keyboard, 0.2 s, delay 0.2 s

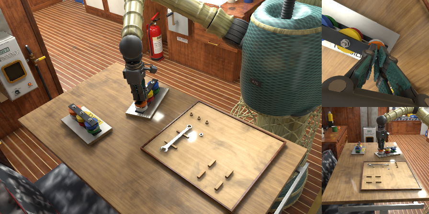R -154 712 927, 0 100 1, -25 1 -97, 6. Camera 1653, -6 64 76, 100 9 0

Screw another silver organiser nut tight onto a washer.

> w1 x6
